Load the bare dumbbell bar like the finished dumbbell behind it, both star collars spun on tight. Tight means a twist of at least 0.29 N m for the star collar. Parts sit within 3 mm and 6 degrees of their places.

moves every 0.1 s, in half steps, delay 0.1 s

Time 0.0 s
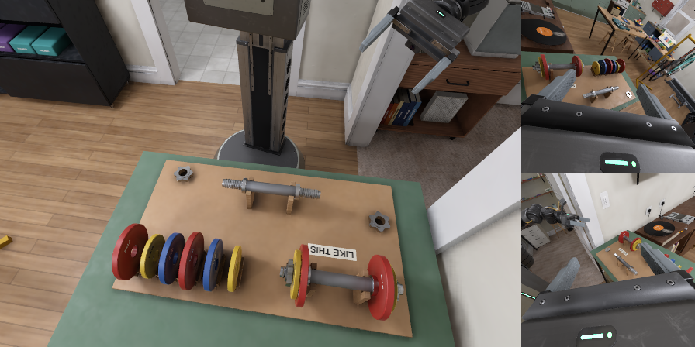C556 R456547395576528441439498421110e348554440 L555575356429534438430475566110e643557449

hold
B501500506
B502500521
L502500500 B504500539
R504500498 B505500550
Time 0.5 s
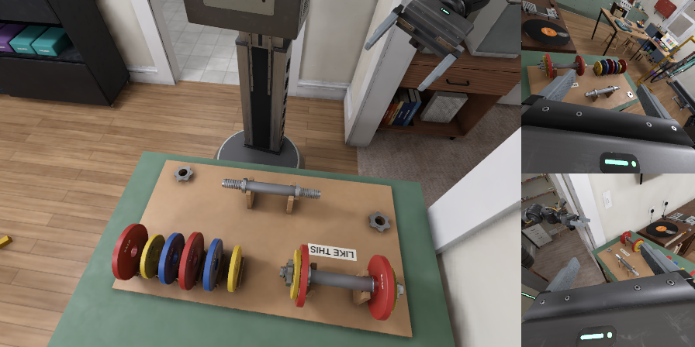C556 R461547392579528446444498417110e351554430 L563574359433534434426475562110e645556457

R506500499 B505500551
B504500542
B503500526
hold
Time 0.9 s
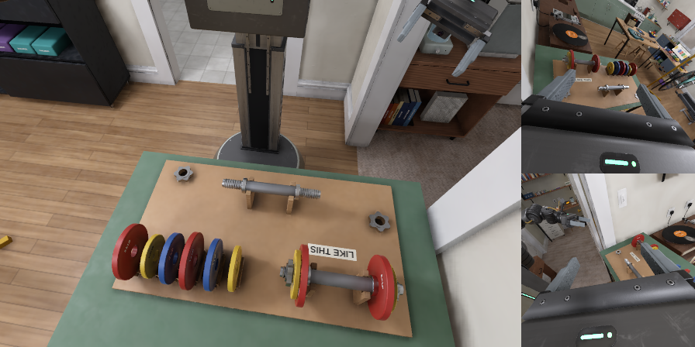C556 R474547387585529456455498411110e359554411 L579575367442534426419475552110e647556475

R491500502 L494498501
R494500501
hold
hold
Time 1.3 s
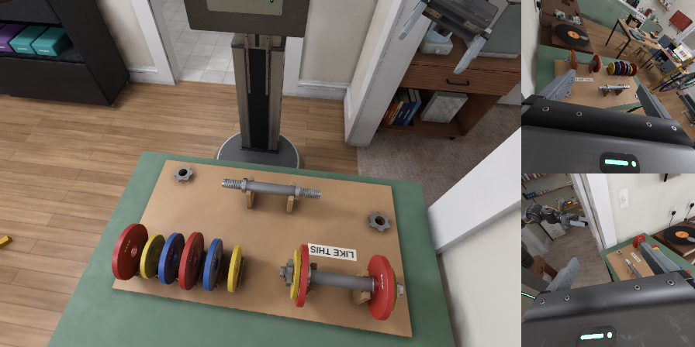C556 R473547387585528456455498411110e359554411 L578574367442534426419475552110e647556475

R494510490502506500497 L487510493
R485524478504512501490 L469520484503502503492
R473542459508520502500 L443536472505504503500
R464558444510528500487 L422550463507506506486
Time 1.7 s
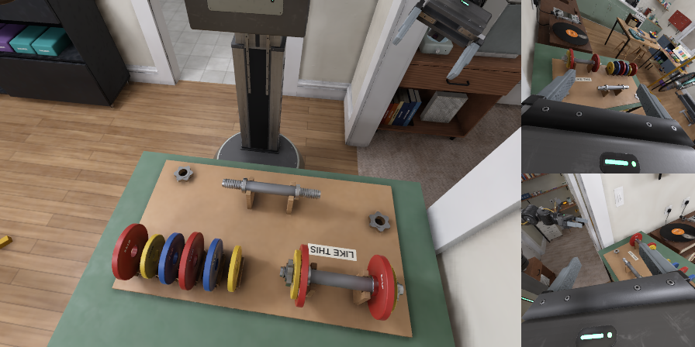C556 R471552383582530451448500414100e358556412 L572578364441534427420473553110e648558467

R458570435512534501500 L410558456507506506500
R454574432512538503492 L406562455507506504493
R452576433512538503500 L403560457508506502500
R449578437512538503491 L403560459510504500493
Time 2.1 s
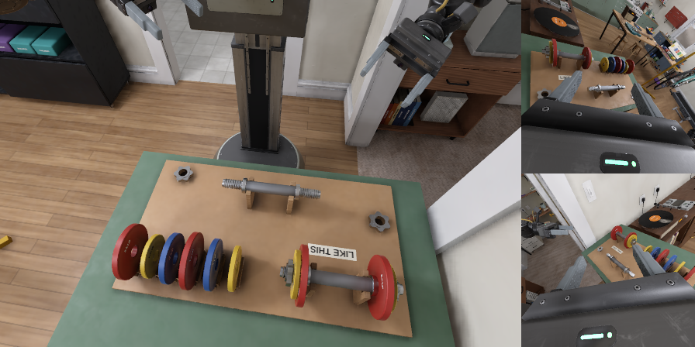C556 R462566369567536435429506430084e358561411 L554590355436536432423468555090e648564441

R447580438512538503500 L403560459509502498500
R447580438511538505492e509520490 L401560458510500494494
R446582440511538505500e505504495 L401558458510500492500
R446582442509538506491e506500493 L403554459508498492493e424534369
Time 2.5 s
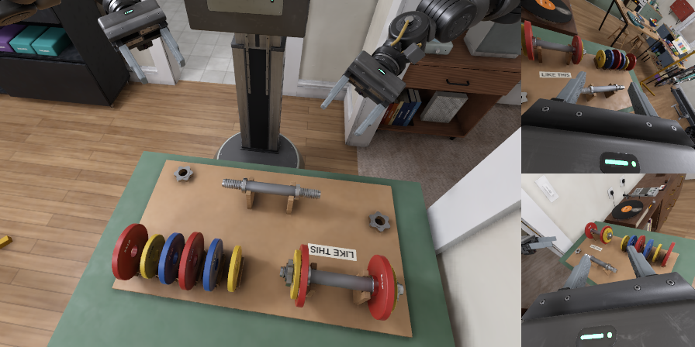C556 R451583357548543423413509451067e359566410 L534602346437543435422466553077e638574413

R445582446509538506500e511496490 L403552459509496490500
R443582447509536506492e511504488 L401550458507494487493
R443584447509536506500e516502485 L399548458508490485500
R440588449511538507491e525502479 L400548456508488483493
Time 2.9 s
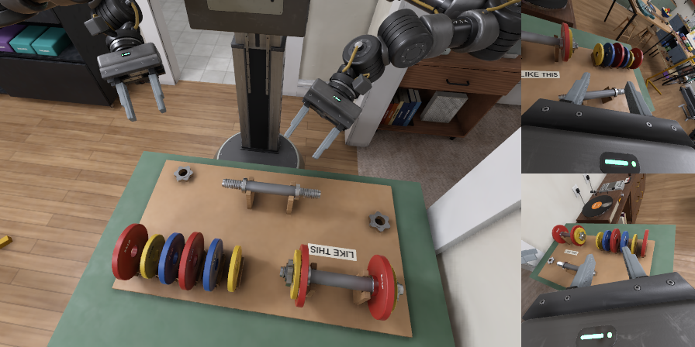C556 R440600346525549417403508475050e361567408 L514613338443551435418470548063e618579388

R440584449511538507500e529502474 L398540453506486483500
R441584453508538508492e536500471 L400540454506484483493
R442580458508536508500e536504471 L400536452505482481500
R447572463506532508497e535508475 L401530450503480478492
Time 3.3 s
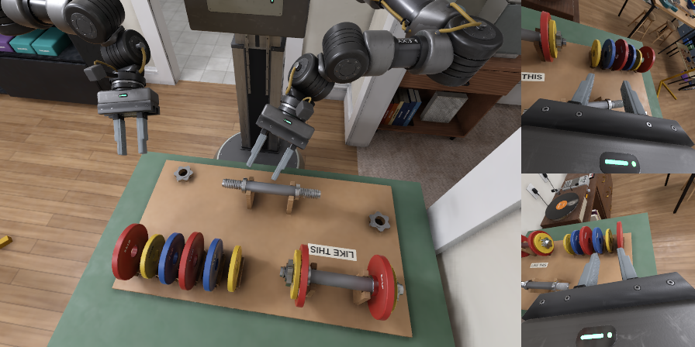C556 R428617336500555417400503502033e367567403 L493621328457560432410478538049e587576369

R459556472505524505500e527506480 L401526450501478480500
R474538481503518505500e527494480 L401522450499476479492
R486518490e517490490 L403522448496476481500
L409526450496478483497
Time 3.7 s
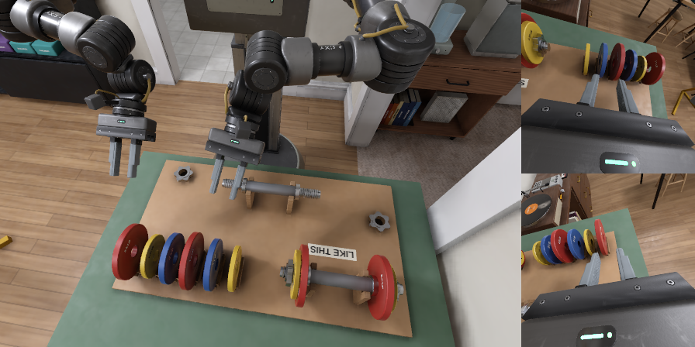C556 R422625331488557419401500515030e371567400 L473626317477564427403492524033e551572363

L429548452497482485500
L450564457498488489500
L476568470
L494552480500498500500
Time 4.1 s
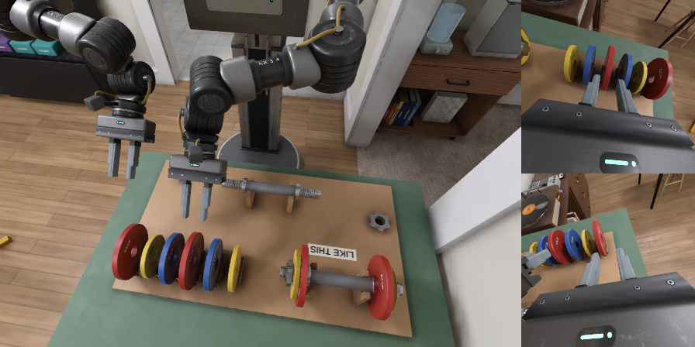C556 R421625332488557419401500515030e371567400 L462637309489564424401500515030e532577366

L502528490
hold
L502502500
hold
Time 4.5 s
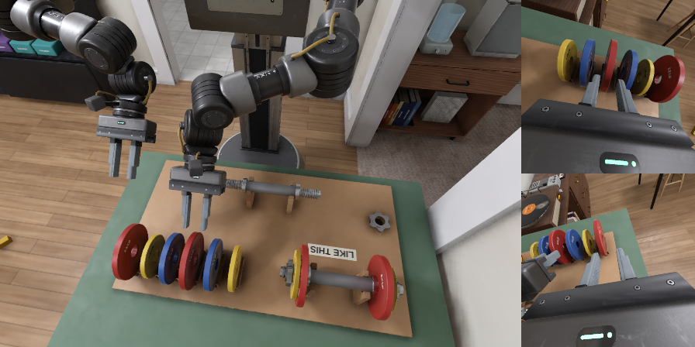C556 R422625332488557419401500515030e371567400 L462640308489564424401500515030e531579367

hold
hold
hold
R502498500
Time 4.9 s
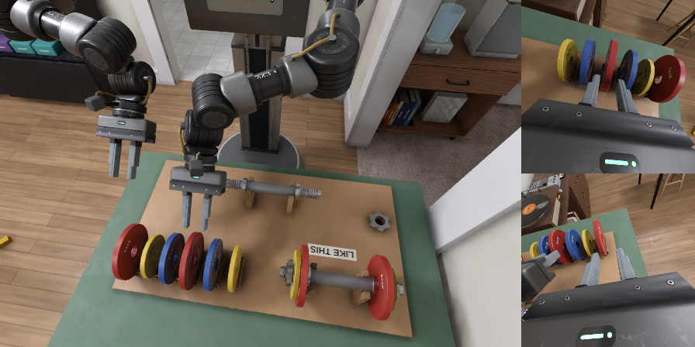C556 R422625332488557419401500515030e371567400 L462641308488564424401500515030e532579366

L502500500
L502500500
hold
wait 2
L498508489
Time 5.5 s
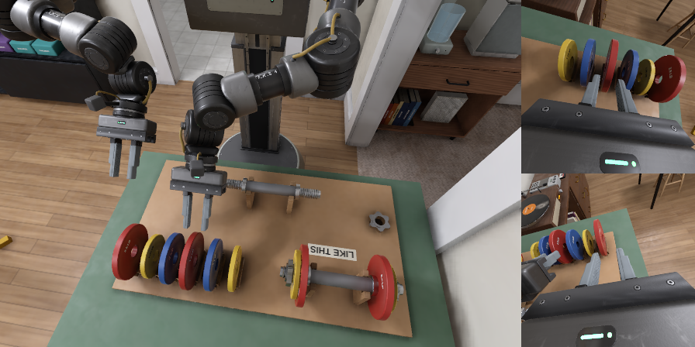C556 R422625331488557419401500515030e372567399 L462641308488564424401500515030e532579366

L497518479
L497528469
L496532464
L496530466
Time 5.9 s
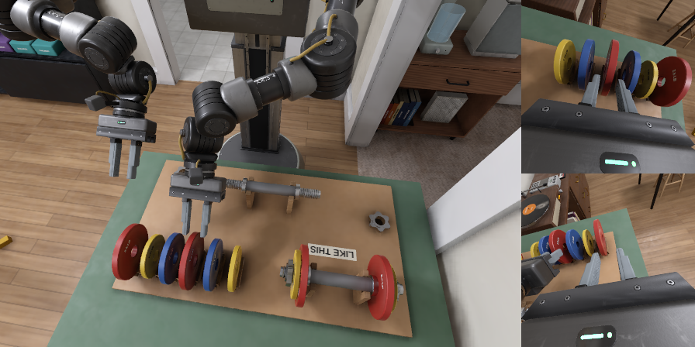C556 R422625332488557419401500515030e372567399 L462644304489564424401500515030e531580367

L496522474
L497512487
L499502496498500500500
hold
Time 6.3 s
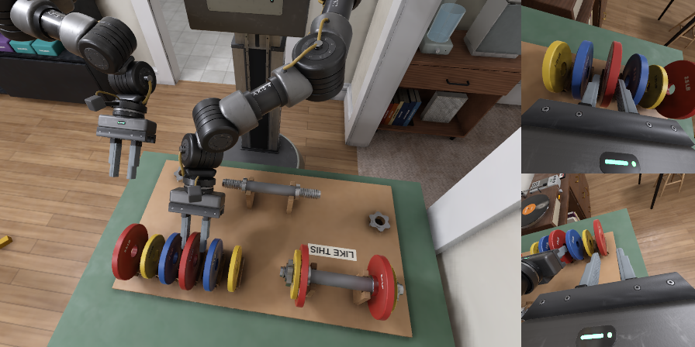C556 R422625331488557419401500515030e372567399 L461649299489564424401500515030e528583368

L500500500500500500470
L500500500
hold
hold
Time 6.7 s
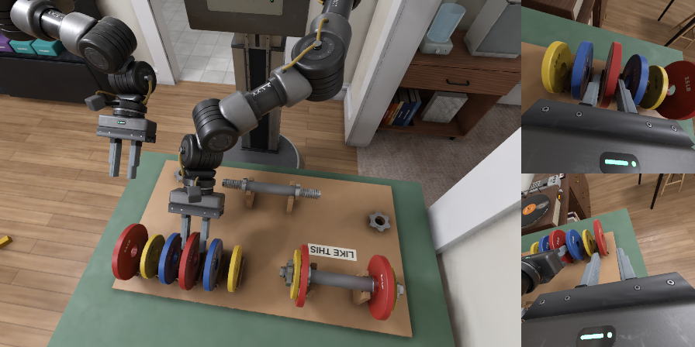C556 R422625331488557419401500515030e372567399 L461649299489564424401500515015e528583368

hold
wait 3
L501482502
L501462504
L501436504
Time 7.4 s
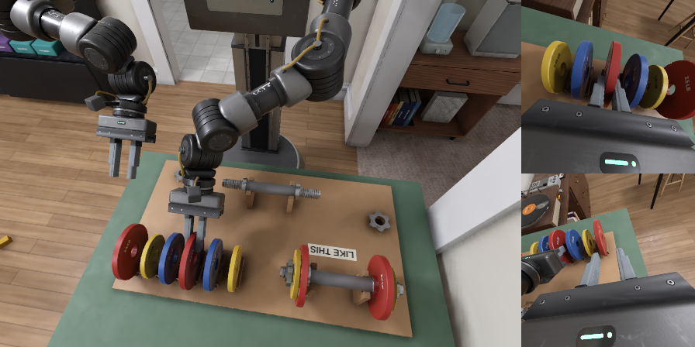C556 R422626331488557419401500515030e372567400 L461648299489565425401500515013e528581368

R501496504500500500500 L503420507
L503410521
L506412534
L507414555
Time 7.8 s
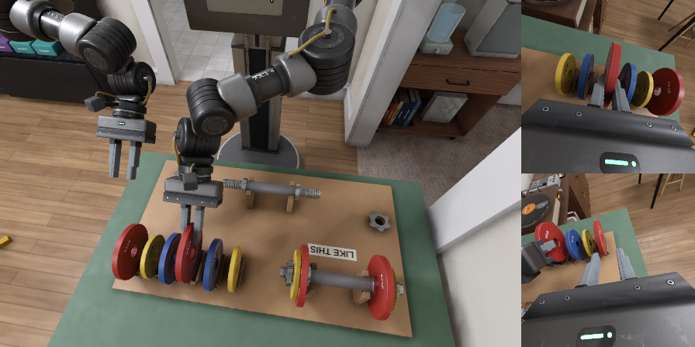C556 R422625331488557419401500515030e372567400 L462634302489566426401500515013e530574366

L512416571e512456493
L523414577e513436497
L542418574e523412497
L573438548e555410494
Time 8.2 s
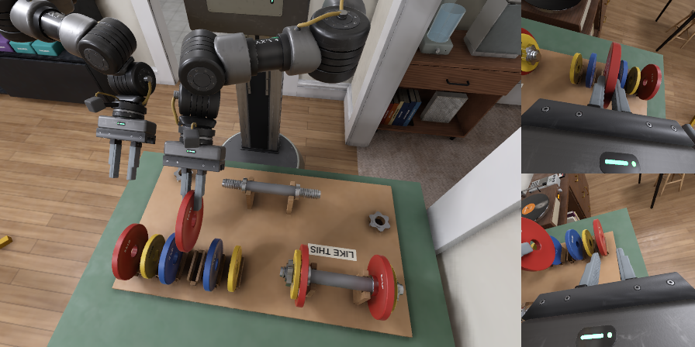C556 R422625331488558419401500515030e372567399 L465620315489566425401500515013e534562365

L600466520e583416495
L618484497498500500500e595418500
L622492490500500500500e601422507
L620492489e606442511
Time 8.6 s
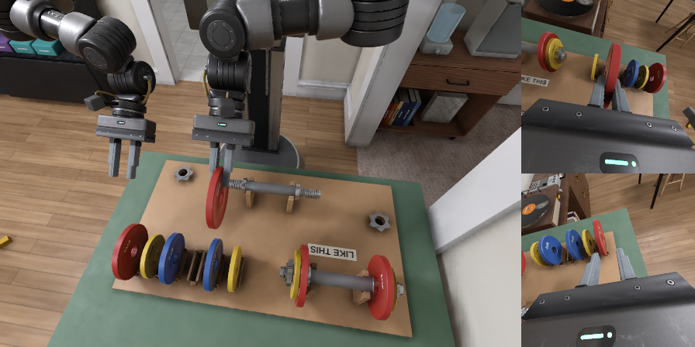C556 R422625331488557419401500515030e372567400 L481614319488566425401500515013e546550364

L619492491e612470512
L617492493498498500500e616490515
L619494491e618500522
L615494490e623518527
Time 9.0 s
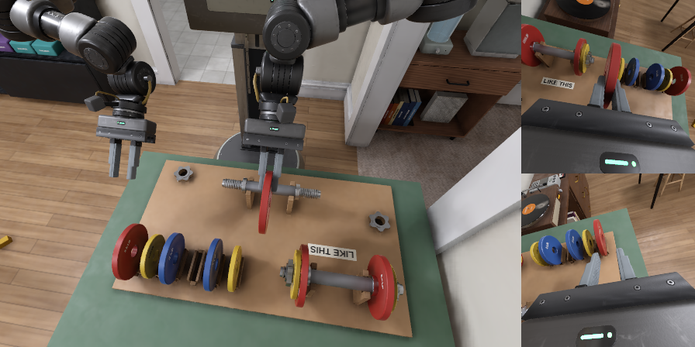C556 R422625331488557419401500515030e372567400 L508615317489567426401500515013e575543368

L615496492498500500500e629526537
L613504500e621528543
R500500502 L606516513e608532546
R502506492502500500500 L583538538498500500500e587536541
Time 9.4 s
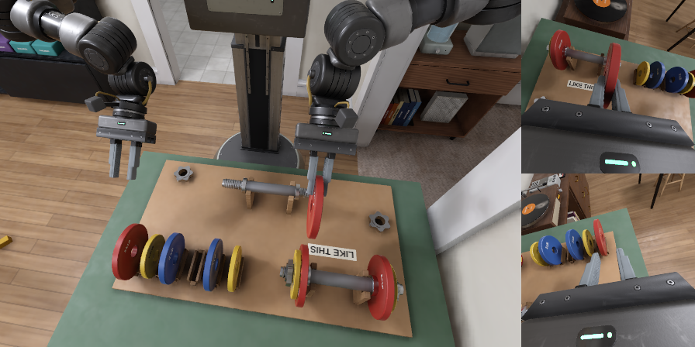C556 R422625331488558419401500515030e372567400 L531616315489567427401500515013e600549376

R503518480502500499500 L558556559e564542532
R507534463505500497500 L532572573e539548517
R508546448507500497500 L515574575e521550507
R510552441509500498500 L504570569e510550502
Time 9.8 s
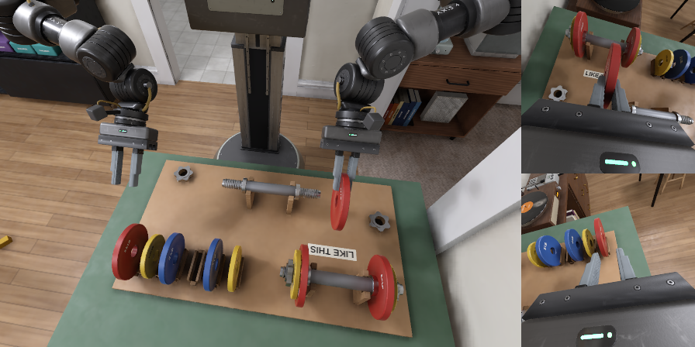C556 R424630326488560421401500515030e373571398 L542629327489567427401500515013e609559380

R509548443508500500500 L500560560e502544499
R510536457506500499500 L493544539e491534494
R507524471504500499500 L486528523e486524490
R501512486 L489512512e491514494
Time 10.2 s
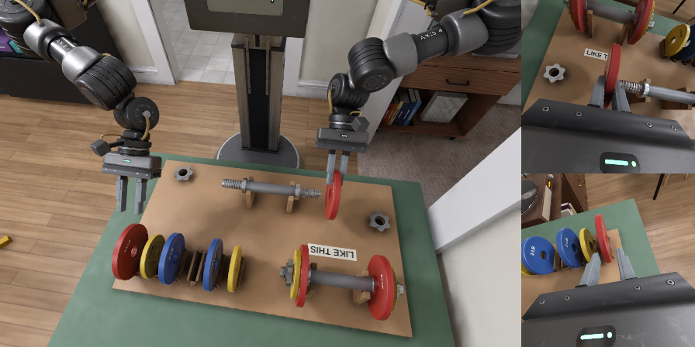C556 R426639315488564424401500515030e379575395 L542642336489568427401500515013e608566379

Le499504498
hold
L499492504
hold
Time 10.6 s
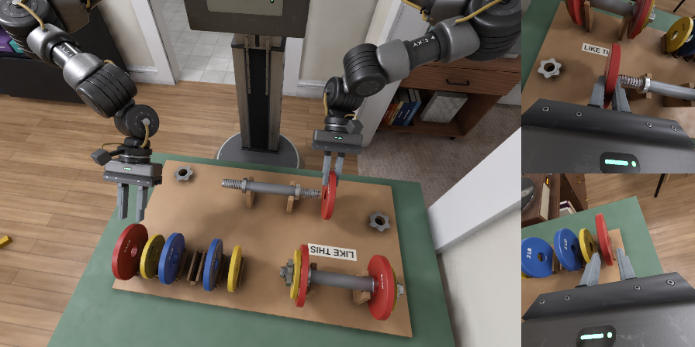C556 R426641313488565425401500515030e379575395 L541643337489568427401500515013e607567379

L500494502496500501500
hold
L499492504
hold
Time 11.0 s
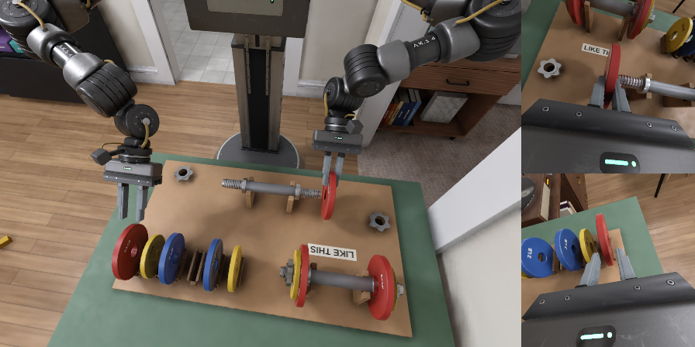C556 R426640313488565425401500515030e379575395 L541644337489567427401500515013e607567379

hold
hold
hold
L500492502496500501500
R499498506 L497490503
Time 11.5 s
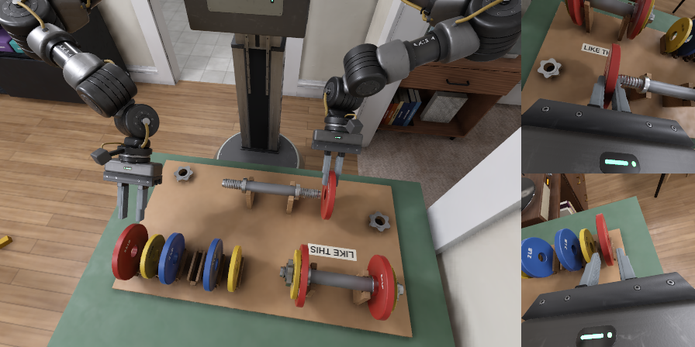C556 R426640313488565425401500515030e379575395 L541643337489567427401500515013e607567379

hold
hold
hold
hold
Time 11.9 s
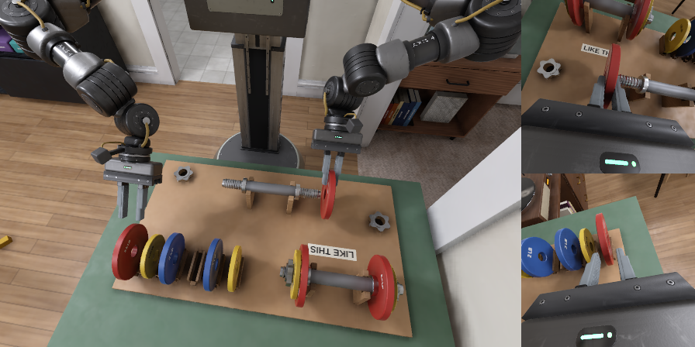C556 R426640314488565425401500515030e379575395 L541643337489567427401500515013e607567379

R502508490498498500500 L489496504
R503518478 L476498505
R500530467 L466498504
R496532464 L462494505
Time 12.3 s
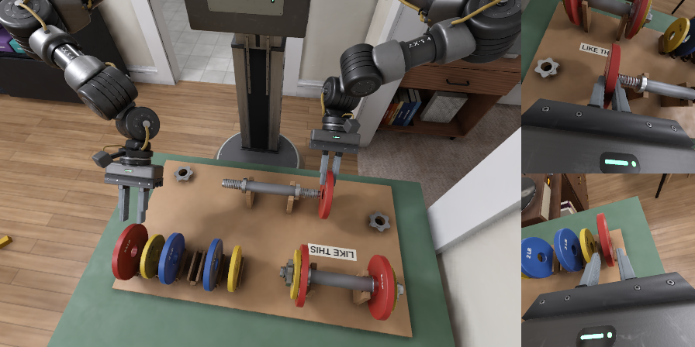C556 R426642312489564424401500515030e380576395 L539644337489567427401500515013e604567377

R495528468 L455492508
R496520474 L450492511e405476459
R497510487 L452492511
L459492509496500499500e414478473
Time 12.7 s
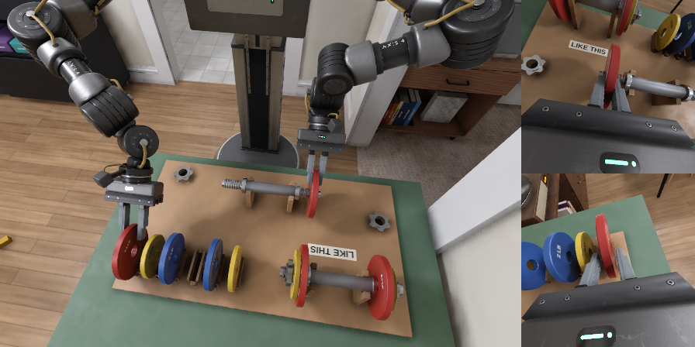C556 R425649304489564424401500514030e384580393 L529644339489567427401500515013e585563368

L476492507e444482487
Le477490494
hold
hold
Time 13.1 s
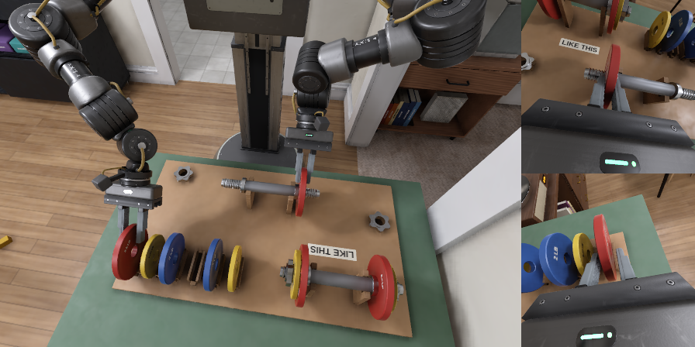C556 R425649304489564424401500514030e384580393 L524644339489567426401500515013e578561366

hold
hold
R500498502500500500470 L500498500500500500510
R500498502 L500498500500500500506
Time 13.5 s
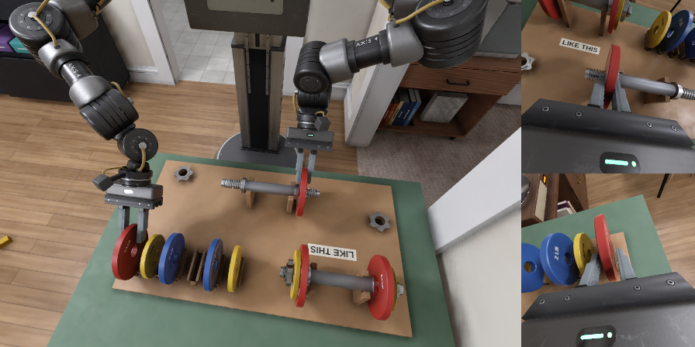C556 R425649304489564424401500514030e384580393 L525644339489567427401500515013e579562366

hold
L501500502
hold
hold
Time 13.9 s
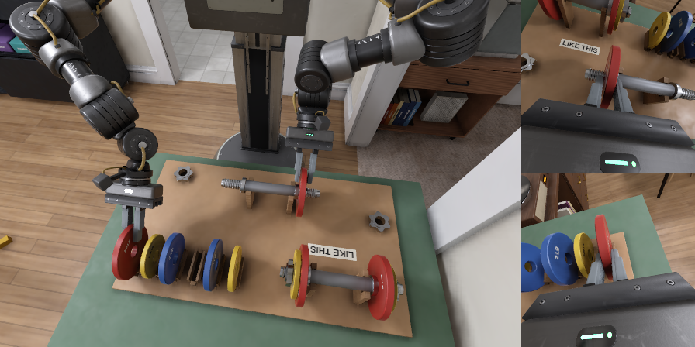C556 R425649304489564424401500514013e384579393 L525643339489567426401500515019e579562366

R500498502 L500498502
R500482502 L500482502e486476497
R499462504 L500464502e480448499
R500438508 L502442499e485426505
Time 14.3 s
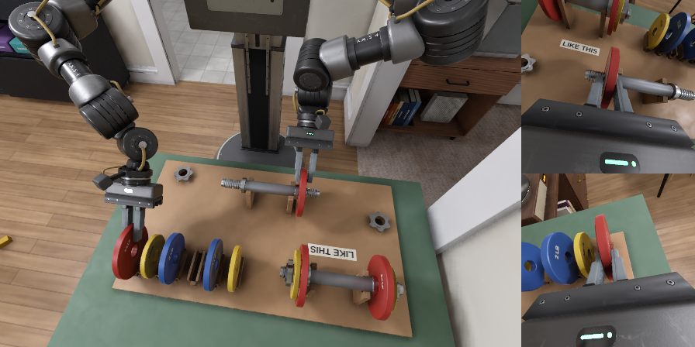C556 R425647304489566425401500514013e384579393 L525641339489567427401500515019e577557366

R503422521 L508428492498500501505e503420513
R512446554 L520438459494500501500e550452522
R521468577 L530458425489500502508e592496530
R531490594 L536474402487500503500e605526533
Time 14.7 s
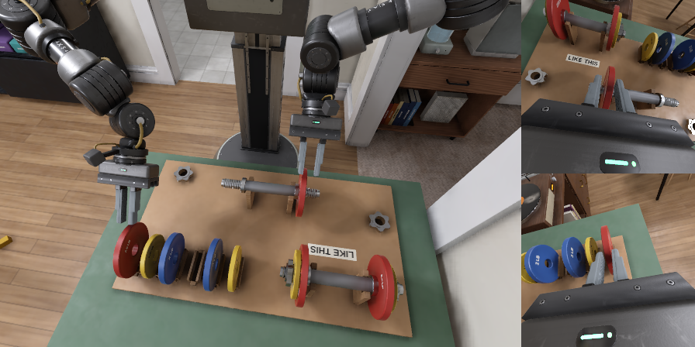C556 R427636312489564424401500514011e381573394 L527629334489565424401501515028e580547368

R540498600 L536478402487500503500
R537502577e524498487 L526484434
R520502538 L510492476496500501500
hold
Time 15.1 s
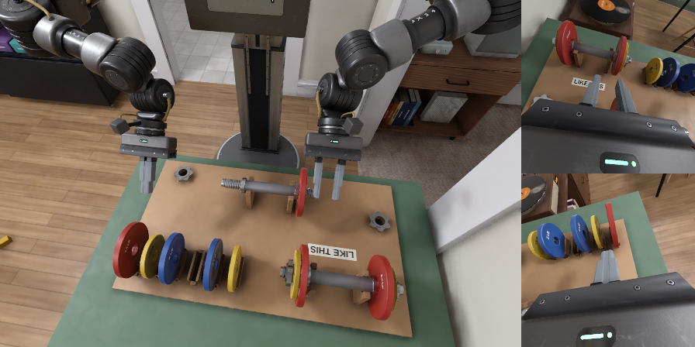C556 R434635328489564424401500514000e381573394 L533626318488559420401500514028e597551374

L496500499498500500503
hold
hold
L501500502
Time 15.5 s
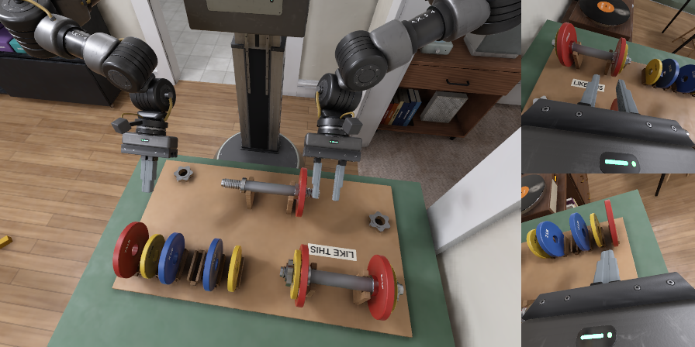C556 R433635328489564424401500514000e382573393 L532626318489559420401500514031e597551374

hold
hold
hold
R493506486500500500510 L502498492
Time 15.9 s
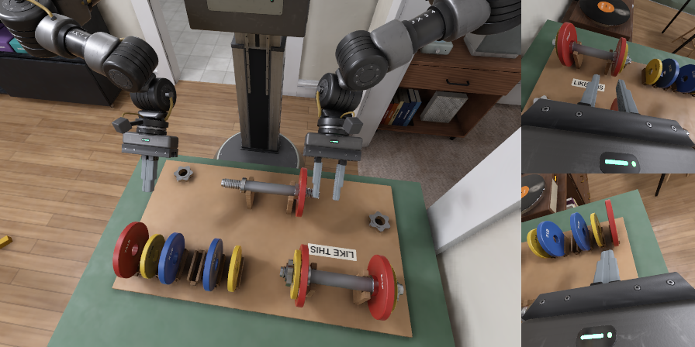C556 R433635328489564424401500514000e382573393 L532626318489559420401500514031e597552374

R485512468500500500523 L505498487498500500500
R475520449 L508498483498500501500
R470524437500500500513 L506498485498502501500
R471520442 L502498490
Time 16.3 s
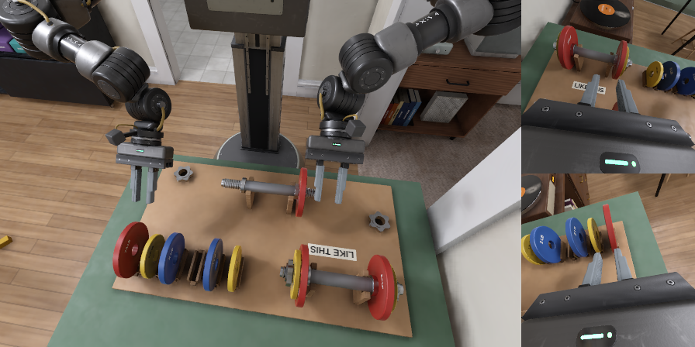C556 R429639319489564424401500515029e380575395 L534625315488557419401500515031e599553375

R479514458
R489506479
R496502493
hold
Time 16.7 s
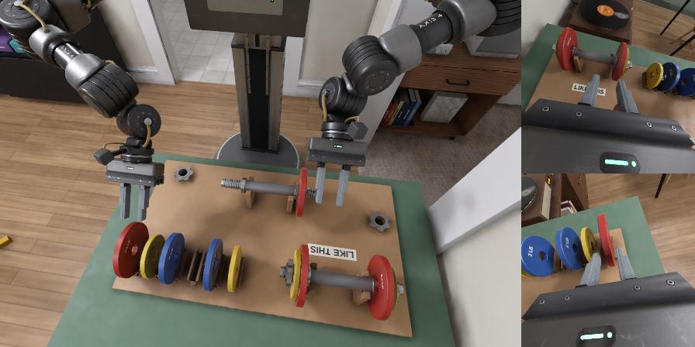C556 R426641313489564424401500515029e380576395 L534625315487557419401500515031e600553375

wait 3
R500500500 L500500500
L500502500
hold
hold
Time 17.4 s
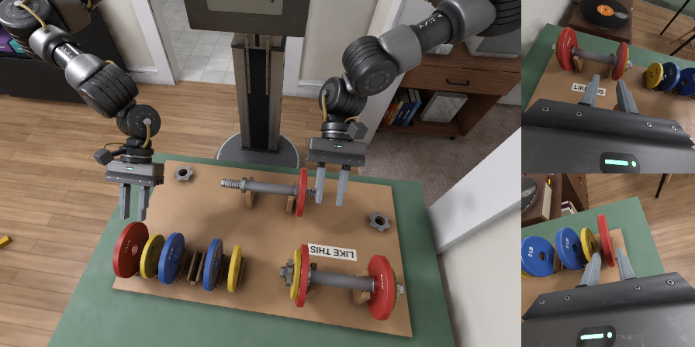C556 R427641313489564424401500515029e380576395 L534626315487557419401500515031e600553375

hold
R500510490
R499518477
R498528467
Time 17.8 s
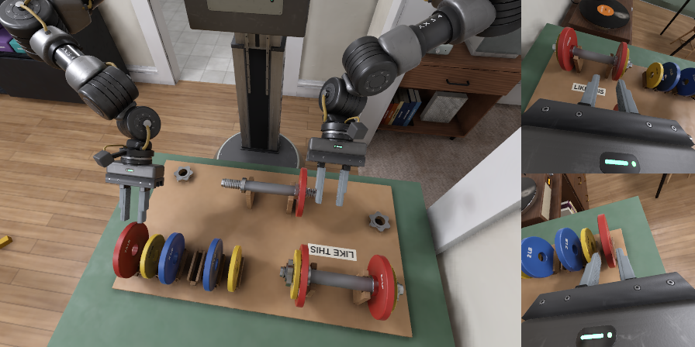C556 R427642312489564424401500515029e380576395 L534626315487557419401500515031e600553375

R497530462
R495528468
R495520476
R497510487
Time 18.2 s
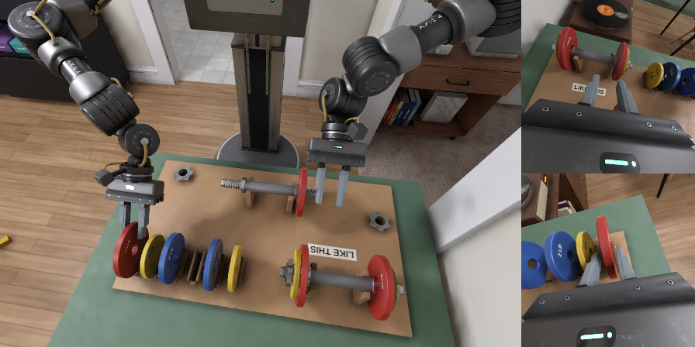C556 R426648305489564424401500515029e384579393 L534626315487557419401500515031e600553375

hold
hold
R500500500500500500471
hold
hold
